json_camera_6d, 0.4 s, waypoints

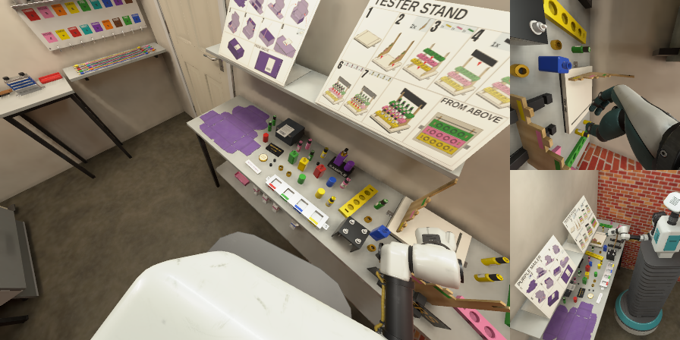R 541 250 517, 67 62 42, 33 -75 58, 22, tips 15 29 125, 24 65 125, 6 65 125, -10 40 66, -22 39 60. Base. Head 26 55. Camera 711, 0 -57 -82
{"arm": {"position": [0.541, 0.250, 0.517], "rotation": [-0.670, 0.249, 0.699, 0.329, -0.745, 0.580], "gripper": 0.022, "thumb": [0.015, 0.029, 0.125], "index": [0.024, 0.065, 0.125], "middle": [0.006, 0.065, 0.125], "ring": [-0.010, 0.040, 0.066], "little": [-0.022, 0.039, 0.060]}, "base": [0.000, 0.000, 0.000], "head": [0.453, 0.961]}

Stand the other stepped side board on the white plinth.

{"arm": {"position": [0.518, 0.315, 0.495], "rotation": [-0.465, 0.068, 0.883, 0.699, -0.584, 0.413], "gripper": 0.022, "thumb": [0.015, 0.028, 0.125], "index": [0.024, 0.066, 0.125], "middle": [0.006, 0.065, 0.125], "ring": [-0.010, 0.040, 0.066], "little": [-0.022, 0.039, 0.060]}, "base": [0.000, 0.000, 0.000], "head": [0.453, 0.961]}
